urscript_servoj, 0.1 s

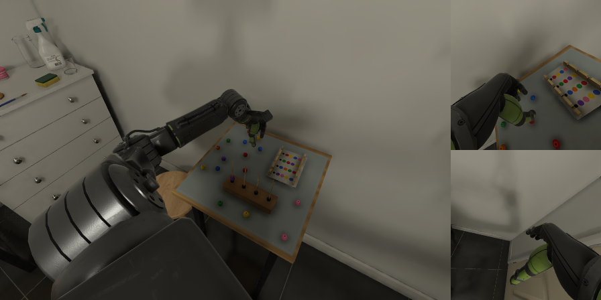R joints 92 60 -58 114 -105 97 -132, 465 -265 395, 0 0 -100, 100 0 0, 96, tips 15 -12 123, 21 106 124, 4 106 125, -13 107 122, -28 104 102. L joints 21 54 -13 87 50 -61 24, 531 447 91, 3 -16 -99, -96 -26 1, 26, tips 15 -19 124, 15 -75 125, 6 -43 74, -9 -40 66, -21 -39 59. Torso joints 445. Base. Head 51 46. Camera 73 64 635, 43 55 -72, 78 -62 0
servoj([1.6066, 1.0501, -1.0135, 1.9945, -1.8307, 1.6988, -2.2966]) # right
rq_move(0) # right
set_thumb([0.015, -0.012, 0.123]) # right
set_index([0.021, 0.106, 0.124]) # right
set_middle([0.004, 0.106, 0.125]) # right
set_ring([-0.013, 0.107, 0.122]) # right
set_little([-0.028, 0.104, 0.102]) # right
servoj([0.3643, 0.9373, -0.2214, 1.5104, 0.8726, -1.0717, 0.4214]) # left
rq_move(187) # left
set_thumb([0.015, -0.019, 0.124]) # left
set_index([0.015, -0.075, 0.125]) # left
set_middle([0.006, -0.043, 0.074]) # left
set_ring([-0.009, -0.040, 0.066]) # left
set_little([-0.021, -0.039, 0.059]) # left
set_torso([0.445])
set_base([0.000, 0.000, 0.0000])
set_head([0.8975, 0.7972])

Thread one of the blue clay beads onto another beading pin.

servoj([1.6067, 1.0510, -1.0130, 1.9951, -1.8296, 1.6989, -2.2964]) # right
servoj([0.4568, 0.8411, -0.2841, 1.3105, 0.8396, -0.9867, 0.3187]) # left
rq_move(188) # left
set_index([0.014, -0.074, 0.125]) # left
set_middle([0.006, -0.044, 0.074]) # left
set_ring([-0.010, -0.040, 0.065]) # left
set_little([-0.021, -0.039, 0.060]) # left
set_head([0.8957, 0.7968])
